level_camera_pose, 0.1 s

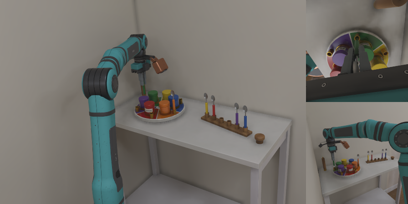R -128 696 1756, 0 100 -1, 61 1 80, 10. Base. Camera 1690, -5 42 91, 99 11 0
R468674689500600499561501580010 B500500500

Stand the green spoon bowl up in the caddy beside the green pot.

R468676689500600499561501580000
